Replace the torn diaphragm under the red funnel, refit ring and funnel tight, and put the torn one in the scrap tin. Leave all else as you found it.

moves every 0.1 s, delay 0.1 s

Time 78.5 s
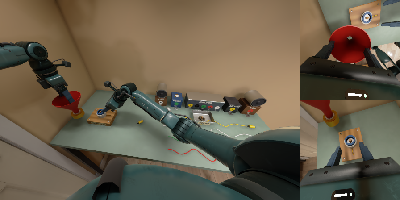C542 R438606351427567511515500599054e536591305 L398582344500600500583500444089e388522269 E484542

R553480492 L505500502
R550481492 L511500504500501500500
R545483493e534504497 L518500507500502500500
R535487495 L526500510500503500500
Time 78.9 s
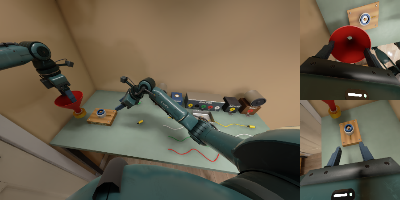C542 R459598347427567511515500599054e554595305 L401582345500600500582500443089e389522270 E484542

R524492497 L532499513500504500500
R513495498 L535499514500504500500
R505498499 L534501513500504500500
L529502511500503500500e518500514
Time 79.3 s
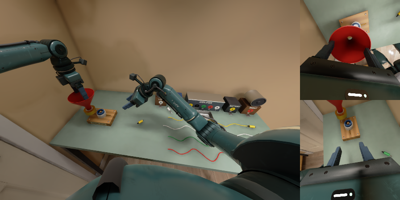C542 R468594346427567511515500599054e562595304 L416582351500600500579500438089e398523278 E484542

L522503509500502500500e515500511
L514504506e510500507
L508504503500501500500
L502502501
